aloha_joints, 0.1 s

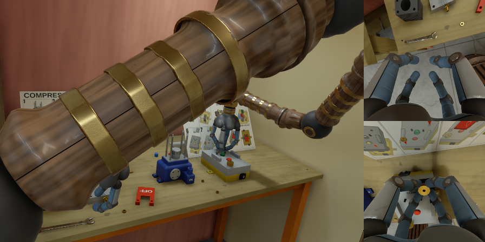R joints 49 37 -52 76 29 -99 157, 712 -442 86, 0 0 -100, -91 -42 0, 23, tips 0 -22 178, 20 -4 177, 4 20 177, -22 4 177. L joints 87 63 -119 132 -152 79 -19, 531 346 164, 40 9 -91, 27 -96 2, 43, tips 0 31 178, 31 0 179, 0 -31 179, -31 0 179. Torso joints 619. Camera -85 634 601, 69 -66 -29, -66 -74 11
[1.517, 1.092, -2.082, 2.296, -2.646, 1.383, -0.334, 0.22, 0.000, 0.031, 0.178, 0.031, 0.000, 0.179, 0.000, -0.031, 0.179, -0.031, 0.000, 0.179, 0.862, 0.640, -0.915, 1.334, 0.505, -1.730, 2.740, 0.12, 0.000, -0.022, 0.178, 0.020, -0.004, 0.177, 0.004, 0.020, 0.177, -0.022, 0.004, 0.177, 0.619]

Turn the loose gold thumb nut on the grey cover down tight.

[1.518, 1.093, -2.082, 2.296, -2.647, 1.382, -0.334, 0.22, 0.000, 0.031, 0.179, 0.032, 0.000, 0.179, 0.000, -0.032, 0.179, -0.031, 0.000, 0.179, 0.863, 0.638, -0.914, 1.339, 0.501, -1.733, 2.752, 0.04, 0.001, -0.013, 0.173, 0.009, 0.001, 0.171, -0.001, 0.008, 0.171, -0.009, -0.002, 0.171, 0.619]
